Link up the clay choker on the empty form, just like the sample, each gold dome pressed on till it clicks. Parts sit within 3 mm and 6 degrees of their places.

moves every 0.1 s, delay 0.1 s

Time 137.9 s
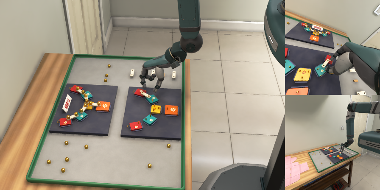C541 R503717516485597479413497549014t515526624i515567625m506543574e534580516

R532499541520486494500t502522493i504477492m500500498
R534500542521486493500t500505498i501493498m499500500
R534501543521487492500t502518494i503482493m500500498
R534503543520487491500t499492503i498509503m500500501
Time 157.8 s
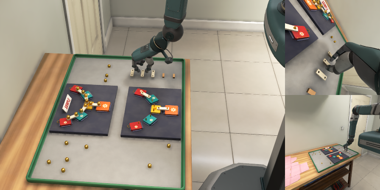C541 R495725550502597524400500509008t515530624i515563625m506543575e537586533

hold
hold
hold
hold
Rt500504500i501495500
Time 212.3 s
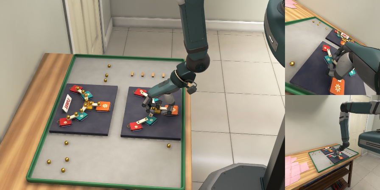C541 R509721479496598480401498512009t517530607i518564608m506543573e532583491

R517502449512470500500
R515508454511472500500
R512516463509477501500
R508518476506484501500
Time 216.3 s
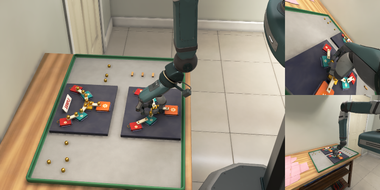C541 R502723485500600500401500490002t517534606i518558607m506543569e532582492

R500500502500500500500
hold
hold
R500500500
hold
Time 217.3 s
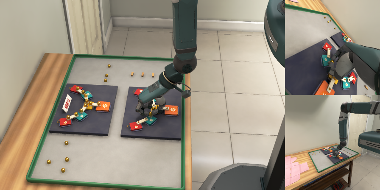C541 R501725485500600500401500490002t517534606i518558607m506543569e532584492

hold
hold
R500497500
R500494500
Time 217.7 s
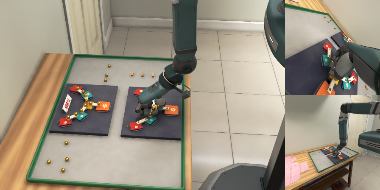C541 R501725485500600500401500490002t517534606i518558607m506543569e532584492

hold
hold
hold
R500499500
hold
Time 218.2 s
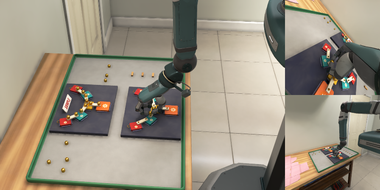C541 R501724485500600500401500490002t517534606i518558607m506543569e532583492

hold
hold
R500501501
R501502501
R501503501
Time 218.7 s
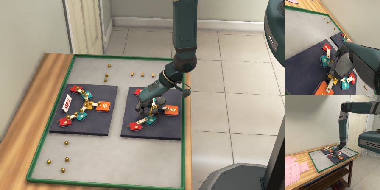C541 R502724485500600500401500490002t517534606i518558607m506543569e532583492

R500504501
R500503500
R500502500
hold
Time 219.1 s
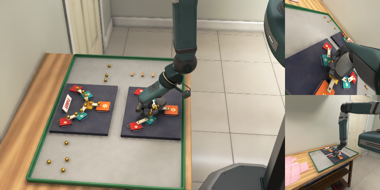C541 R502725486500600500401500490002t517534606i518558607m506543569e532584492

hold
hold
Rt500501500
Rt501500500i500499500
Rt500498500i500502500
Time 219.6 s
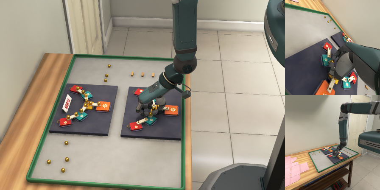C541 R502725486500600500401500490002t517534606i518558608m506543569e532584492

Rt500495501i500505500
hold
Rt500498500i499504500m500500501
Rm500500503
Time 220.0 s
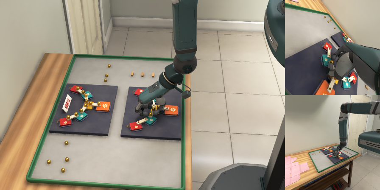C541 R502725486500600500401500490008t518529607i518562608m506543569e532584492

Rm500500504
R499496502m500500504
R496489506500501501500
R487487517501503501500
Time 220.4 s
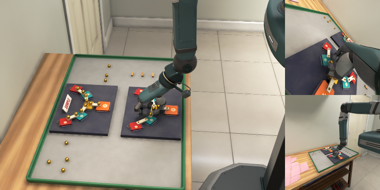C541 R501724486500600500401500490009t518530606i518564608m506543573e532584493

R476491532502506500500
R467496544502508500500m500500501
R463499550502508500500
R462500552503508500500
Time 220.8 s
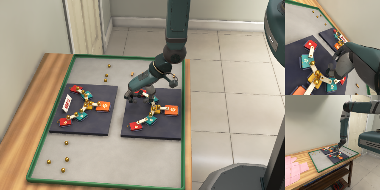C541 R491721499500600502400500499009t518530606i518564608m506543574e532581501

R462499553503507500500
R462499553503506500500
R462500553503506500500
R462501553503505500500
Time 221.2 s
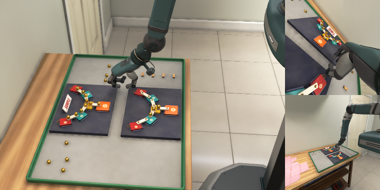C541 R475721520501600506400500508009t518530606i518564608m506543574e532584513

R463502553503504500500
R467508546503503500500
R475517535502502501500
R486518521502501501500
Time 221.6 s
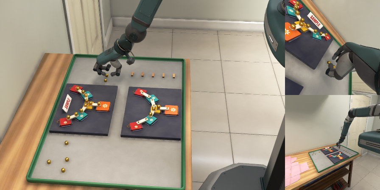C541 R461723540502600509401501514009t518530606i518564608m506543574e532593522

R494510510
hold
hold
hold
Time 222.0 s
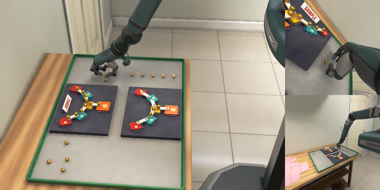C541 R458727544501599511401500514009t518530606i518564608m506543574e532600525

hold
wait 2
R500505495
R500510491499499499500
R500513492
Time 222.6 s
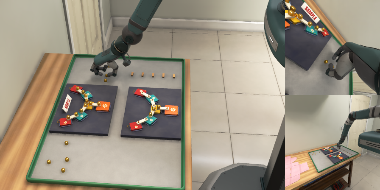C541 R458727543501599511401499514009t518530606i518564608m506543574e532600524

R500511497
R500507500
hold
hold
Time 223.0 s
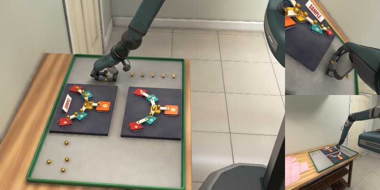C541 R458732541502599510401501513009t518530606i518564608m506543574e531604524

hold
Rt500505500i501495500
hold
hold
Ri500495500
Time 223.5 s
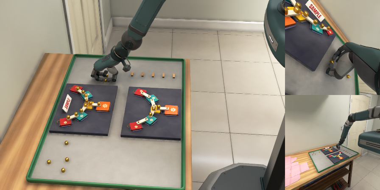C541 R458732541502599510401500513004t518533606i518560608m506543574e531604524

Rt500498500i499500500
Rt500499499i500499499m500500499
R501495499m500500497
R502484498t500502499i500497499
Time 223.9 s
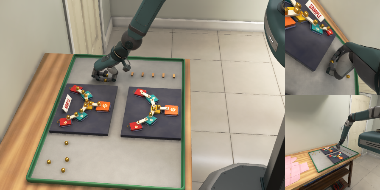C541 R458732541502599510401501513003t518533607i518559608m506543574e531604524

R509476491500499500500m500500497
R521473480500497500500m500500497
R533478470500496500500
R540485463500495500500m500501498
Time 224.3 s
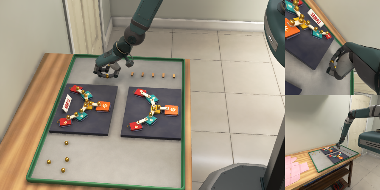C541 R462724538501599510401500512002t517533606i518557607m507543570e532594522

R544493460500494500500
R544498459500493499500t500502499
R544500458500493499500
R544500458500492499500
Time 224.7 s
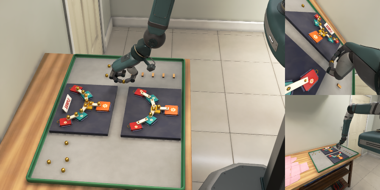C541 R480720522500599511400500503002t517534606i518557607m507544568e533582515

R544500458500492500500
R543501459500492500500
R537505464499492499500
R527510473500494499500
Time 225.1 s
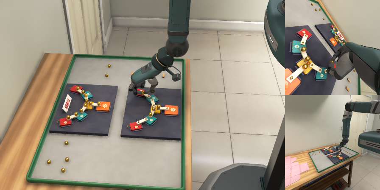C541 R497720506499599511400500492002t517534606i518557607m507544568e533579506

R515511484500496500500
R506507493
hold
hold
